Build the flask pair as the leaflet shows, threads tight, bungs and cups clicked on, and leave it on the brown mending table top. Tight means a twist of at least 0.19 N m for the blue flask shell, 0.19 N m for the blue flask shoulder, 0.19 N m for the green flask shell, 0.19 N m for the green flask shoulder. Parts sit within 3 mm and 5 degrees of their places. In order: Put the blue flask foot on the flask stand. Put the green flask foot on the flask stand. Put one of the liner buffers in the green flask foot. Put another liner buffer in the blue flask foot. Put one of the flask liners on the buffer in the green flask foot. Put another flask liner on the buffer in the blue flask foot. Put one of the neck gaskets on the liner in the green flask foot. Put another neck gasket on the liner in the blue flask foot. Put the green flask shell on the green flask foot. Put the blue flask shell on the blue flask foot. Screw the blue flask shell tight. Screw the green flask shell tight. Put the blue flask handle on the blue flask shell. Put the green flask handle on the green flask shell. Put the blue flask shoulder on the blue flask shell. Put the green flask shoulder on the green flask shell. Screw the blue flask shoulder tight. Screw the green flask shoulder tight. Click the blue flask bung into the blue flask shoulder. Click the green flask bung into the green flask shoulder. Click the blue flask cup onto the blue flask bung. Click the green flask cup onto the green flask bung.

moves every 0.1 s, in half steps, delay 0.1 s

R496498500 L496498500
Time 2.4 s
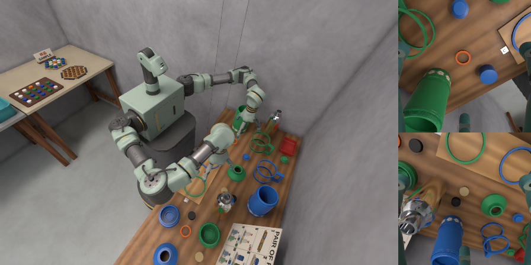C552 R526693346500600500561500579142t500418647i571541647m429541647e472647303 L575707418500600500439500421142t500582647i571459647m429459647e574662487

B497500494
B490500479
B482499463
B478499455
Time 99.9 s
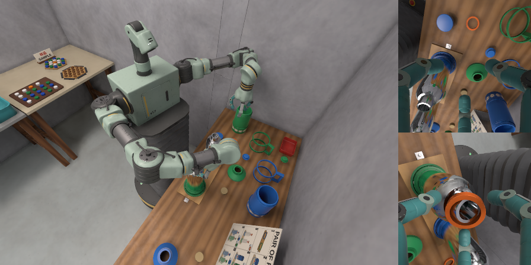C552 R506694348455586523479465591068t500458647i536521647m464521647e465633314 L562676424499600500594501535061t500539647i534481647m466481647e570636491

hold
Rt500505500i496497500m504498500
Rt500506500i495497500m505497500
Rt500506500i495497500
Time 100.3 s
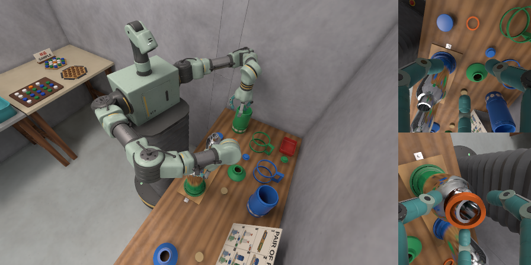C552 R506694348454586523479464591064t500460647i534520647m465520647e465633315 L562676424499600500594501535061t500539647i534481647m466481647e570636491

Rt500506500i495497500m505497500
Rt500503499i497498499m503498499
Rt500503499i496498499m503498499
Rt500501500i499499500m502499500
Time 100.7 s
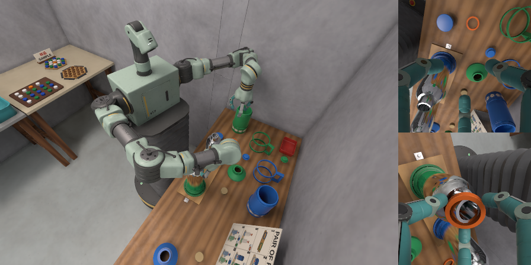C552 R506694348454586523479464591052t500467646i529517647m470517647e465633315 L562676424499600500594501535061t500539647i534481647m466481647e570636491

Ri499500500
R496498502500500498500t500501500i498499500m502499500
R494496502496498490500i497499499
R492492504491498480500
R490488504487496471500
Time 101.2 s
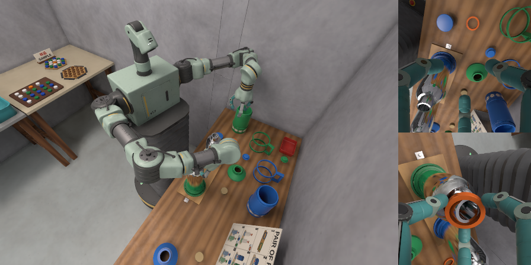C552 R506694348456587522478466591050t500467647i529516647m471516647e465633314 L562676424499600500594501535061t500539647i534481647m466481647e570636491

R490486506485496469500
R490488506485496469500
R490488504485496471500m502500499
R490490504485496471500
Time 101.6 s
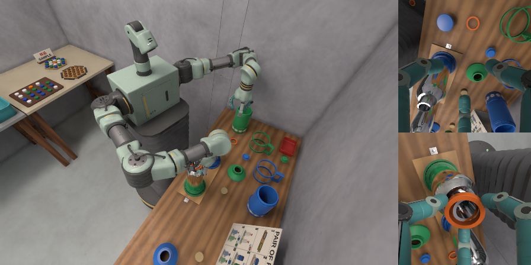C552 R505692348471595514471478593050t500467647i528516646m470516647e459632310 L561676424499600500594501535061t500539647i534481647m466481647e570636491

R490490504487494473500i499499500
R492490504487496473500
R492490504489496477500
R492490504491496480500
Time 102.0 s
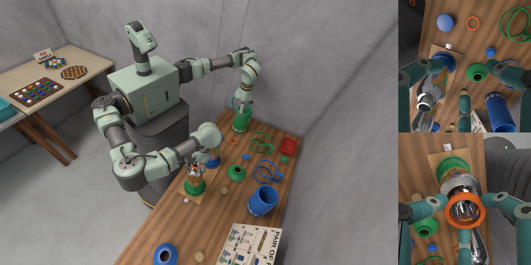C552 R505691349486599505466490593050t500467647i529516647m471517646e454631307 L562676424499600500594501535061t500539647i534481647m466481647e570636491

R492492504491496482500i498499499
R492494502493498484500
R494494502495498486500m501499500
hold
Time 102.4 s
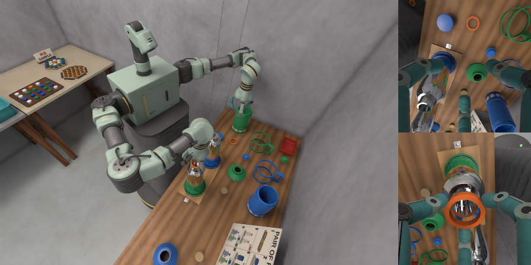C552 R504690349496600500463498593050t500467647i529516646m471517646e451630305 L562676424499600500594501535061t500539647i534481647m466481647e570636491

Ri498500500
R496498502498500498500
hold
hold
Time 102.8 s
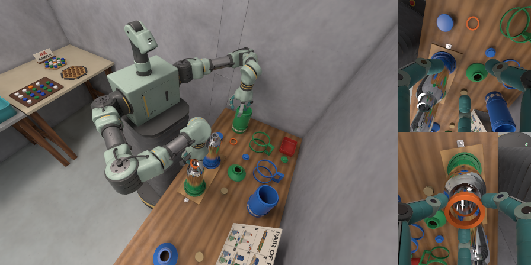C552 R504690349499600499463500593050t500467647i529516647m470516646e450630305 L562676424499600500594501535061t500539647i534481647m466481647e570636491

hold
R496500500498500500500
R496502500
R496506500496500498500
R496508500i498499500
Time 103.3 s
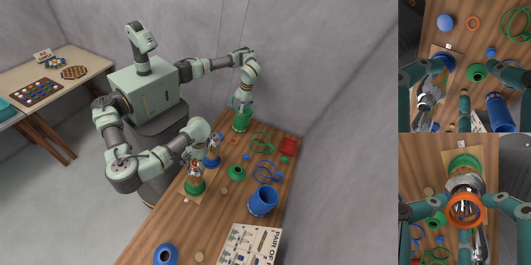C552 R504690349499600498463501593050t500467647i529516647m470516646e450630305 L562676424499600500594501535061t500539647i534481647m466481647e570636491

R496512500m502500500
R496516500
R496520500
R496524500
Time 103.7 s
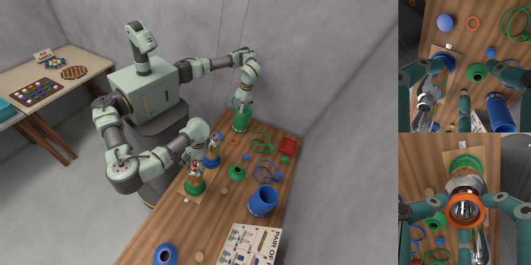C552 R504692349500600497463503593050t500467647i528516647m470517647e451631305 L562676424499600500594501535061t500539647i534481647m466481647e570636491

R496526500
R496526500
R496518500m502499499
hold
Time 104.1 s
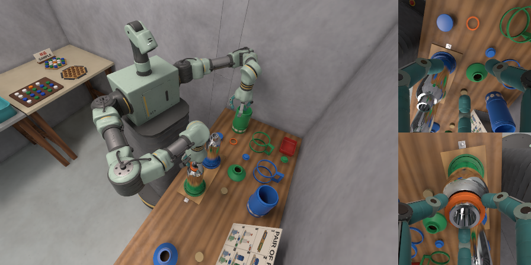C552 R504697349500600497463503593050t500467647i528516647m470517647e451634305 L562676424499600500594501535061t500539647i534481647m466481647e570636491

hold
Ri498499499
hold
hold
Ri499499500m501500500
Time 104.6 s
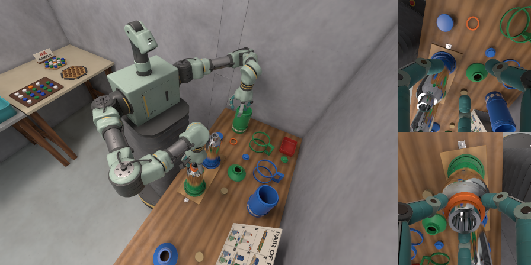C552 R504698349500600497463503593050t500467647i528516647m471516646e451635304 L562676424499600500594501535061t500539647i534481647m466481647e570636491

Ri500500501m500500501
Rt500498500i501501500m499501500
Rt500497500i502502500m498501500
Rt500495500i504502500m496502500
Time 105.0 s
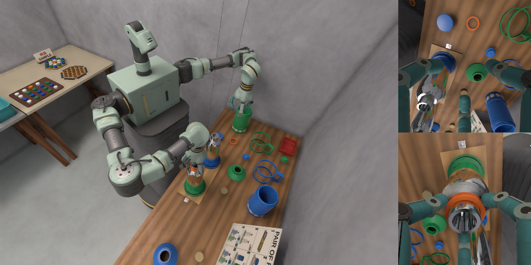C552 R504698349500600497463503593051t500467647i529517647m470517647e451635304 L562676424499600500594501535061t500539647i534481647m466481647e570636491

Rt500493500i507504500m493504500
R498498502t500494500m495503500
hold
hold
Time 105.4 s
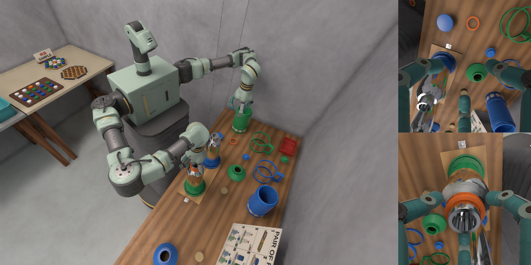C552 R504698349500600497463503593065t500460647i535520647m464520647e451635304 L562676424499600500594501535061t500539647i534481647m466481647e570636491

hold
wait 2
R496468498
R490438496
R469416477502504500500
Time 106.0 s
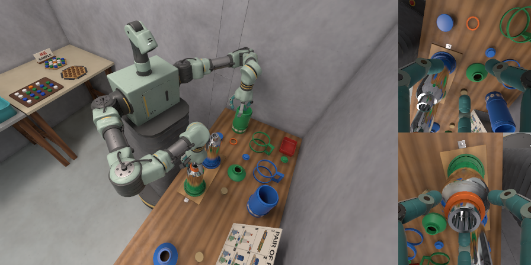C552 R504698349500600497463503593067t500458647i536521647m464520647e451635305 L562676424499600500594501535061t500539647i534481647m466481647e570636491

R440422459504508500500
R413452438504510500500
R399484427504510500500
R405510431504510500500
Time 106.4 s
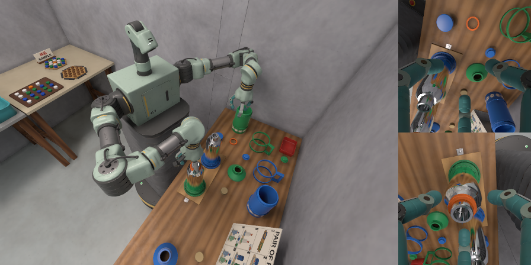C552 R497686344500600498466502594067t500458647i536521647m464520647e441628301 L562676424499600500594501535061t500539647i534481647m466481647e570636491

R422518446
R451516468
R475508487500502502500
hold
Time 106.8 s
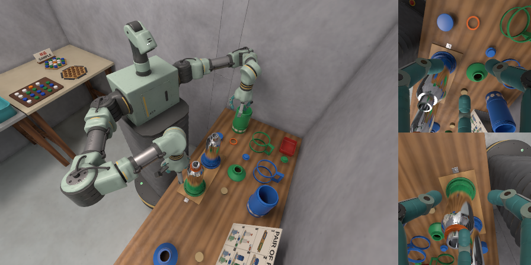C552 R484688334501600500470500596067t500458647i536521647m464520647e425630296 L561676423499600500594501535061t500539647i534481647m466481647e570636491

hold
hold
hold
B501496497
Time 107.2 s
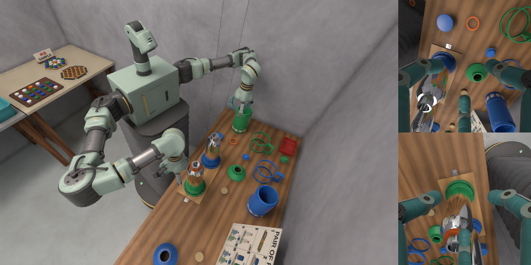C552 R483688333500600500471500596067t500458647i536521647m464520647e424630295 L562676424499600500594501535061t500539647i534481647m466481647e570636491

B504484490
R496498498 B507469481
B510455473
B512447467
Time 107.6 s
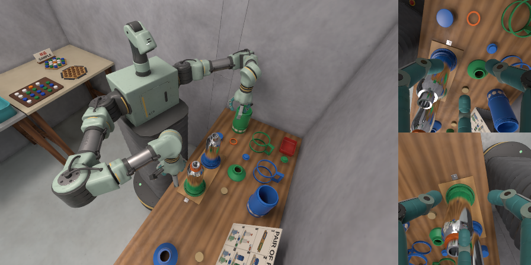C552 R479688329499600499473500596067t500458647i536521647m464520647e417630291 L560677417499600499594502533061t500539647i534481647m466481647e568636482

B512446467
B511453471
B508467480
B504483489
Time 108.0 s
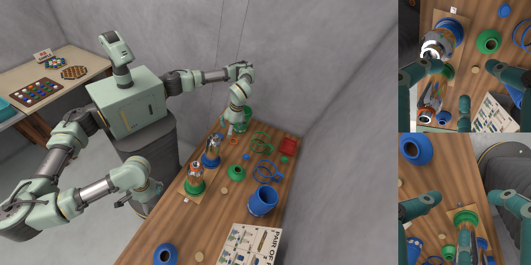C552 R455689304500600501482499598067t500458647i536521647m464520647e393630275 L543676384500600501597500524061t500539647i534481647m466481647e561636452

B503489493
B507481488
B513466478
B517453471
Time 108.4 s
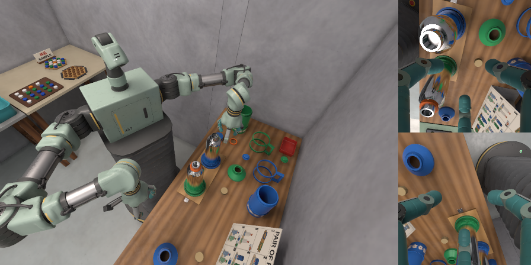C552 R451687302499600499485501599067t500458647i536521647m464520647e386630270 L542677380499600499598502521061t500539647i534481647m466481647e557637444

B519446467
B518448469
B515457474
B510472483
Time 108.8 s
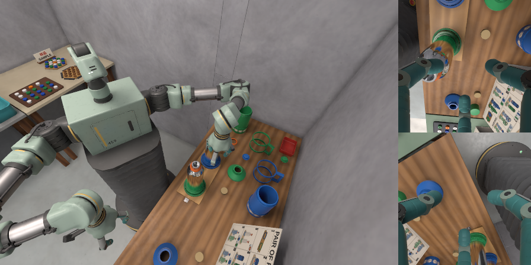C552 R427689277500600501494499600068t500458647i536521647m464520647e361631256 L524676346500600501599500512061t500539647i534481647m466481647e549636411

B504488492
hold
hold
hold
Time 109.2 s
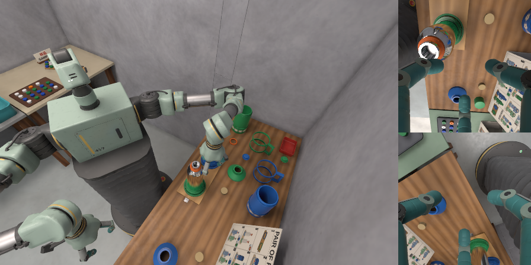C552 R420688273500600500497500600068t500458647i536521647m464521647e355630251 L519676340499600500600501510061t500539647i534481647m466481647e545637404

hold
hold
hold
hold
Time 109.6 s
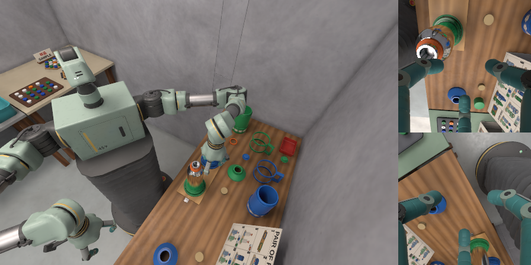C552 R420688272500600500497500600068t500458647i536521647m464521647e353630252 L519676339499600500600501509061t500539647i534481647m466481647e545636402

hold
hold
hold
hold
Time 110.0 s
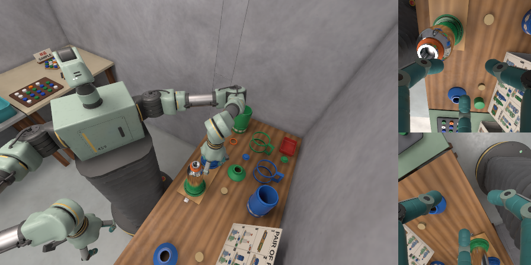C552 R421688273500600500497500600068t500458647i536521647m464521647e354630252 L520676340499600500600501510061t500539647i534481647m466481647e545636403

hold
L509500524500490500500t500503500i503498500m497498500
L526506553500480500500
L544510588500468500500t500503500
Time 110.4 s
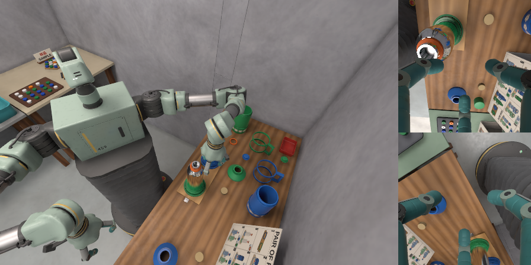C552 R420688273500600500497500600068t500458647i536521647m464521647e354630252 L520676340499600500599501510063t500539647i534480647m466480647e545636403

L555514609500462500500
L562516619500458500500
L562516621500458500500
L562516619502456498500
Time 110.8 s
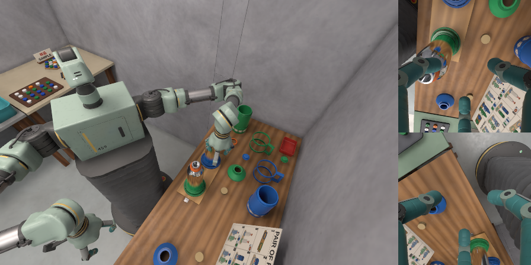C552 R421688273500600500497500600068t500458647i536521647m464521647e354630252 L528679355499600500596501529068t500542647i536479647m464479647e542640422

L562516619502456498500
L562520619502456498500
L562524619502456500500
L561532617500456498500e440518589
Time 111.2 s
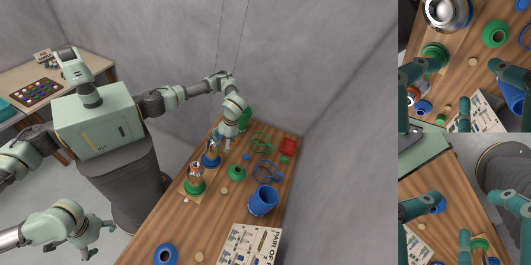C552 R421688273500600500497500600068t500458647i536521647m464521647e353630252 L539682375499600500585501552068t500542647i536479647m464479647e533643442

Re502502500 L559544613500456498500e440520579
L553562605500456498500e443522567
L550576594502456498500e449524556
L544592586502456500500
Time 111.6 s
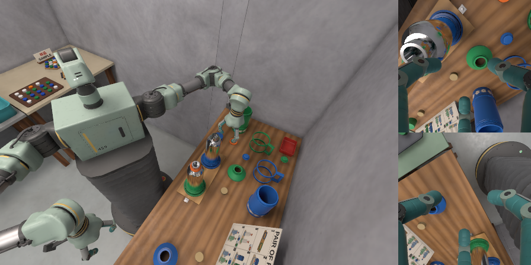C552 R420688273500600500497500600068t500458647i536521647m464521647e353631252 L549689393499600499570501572068t500542647i536479647m464479647e523646457

L542600580502456498500
L538604578500456498500
L538604576500456498500e471538523
L536606576500456498500
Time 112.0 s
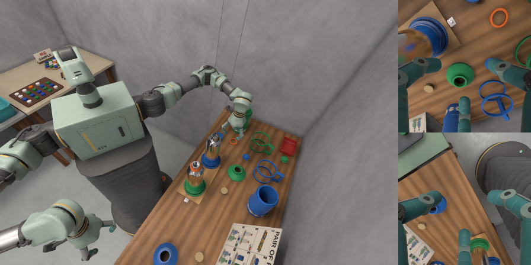C552 R421688273500600500497500600068t500458647i536521647m464521647e353630252 L557705407499600500550500587068t500542647i537479647m464479647e516650464

L537606574500456498500
L537606574500456498500
L537606574500456498500e490546500
L535606570500456498500
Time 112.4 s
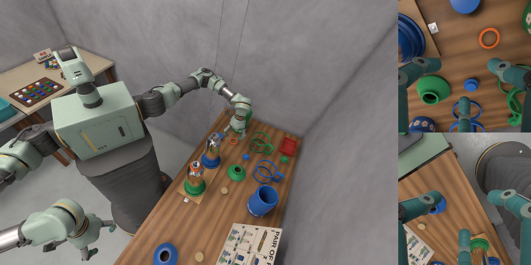C552 R421688273500600500497500600068t500458647i536521647m464521647e353630252 L564723419499600500527500596068t500542647i537479647m464479647e512656466

L531602564500458498500
L524590549500464498500
L514572533500472498500
L505544516
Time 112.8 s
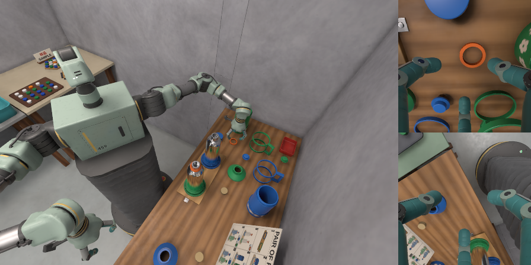C552 R421688273500600500497500600068t500458647i536521647m464521647e353630252 L569741430499600500503500600068t500542647i537479647m464479647e511664465

hold
L498502502
hold
hold
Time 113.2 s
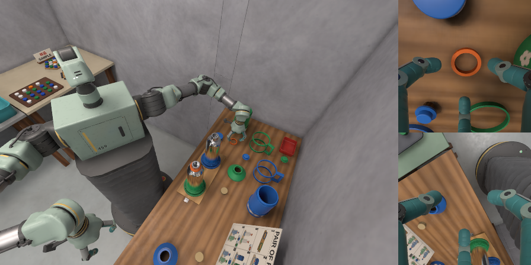C552 R421688273500600500497500600068t500458647i536521647m464521647e353630252 L570747432500600500496500600068t500542647i537479647m464479647e511666464

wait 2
L500514502
L500530502e507522488
L502546502
L500550502
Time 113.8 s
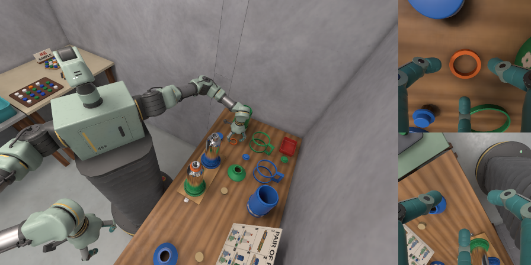C552 R420688273500600500497500600068t500458647i536521647m464521647e353630252 L571750432500600500496500600068t500542647i537479647m464479647e512667464

L500550502500498500500
L498544500
L498530500
hold
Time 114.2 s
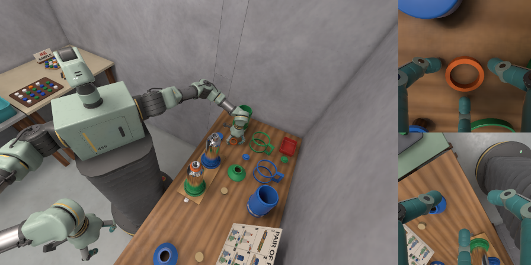C552 R421688273500600500497500600068t500458647i536521647m464521647e353630252 L571758432500600500495500600068t500542647i537479647m464479647e513672461

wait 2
Li499499501
hold
L496502504t500495500i493503501m504502501
L496498504i495502500
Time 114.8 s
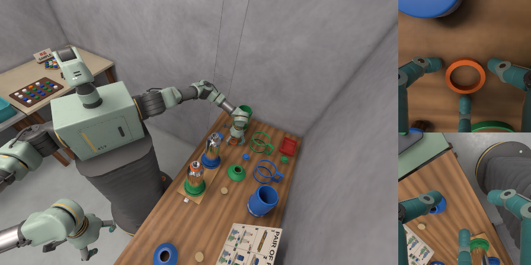C552 R420688273500600500497500600068t500458647i536521647m464521647e354630252 L571759432500600500495500600067t500542647i537480646m464480646e513673461

L496498504t500495500
L496498504t500495500i495502500m505502500
Lt500495500i496502500m505503500
Li496502500m505503500
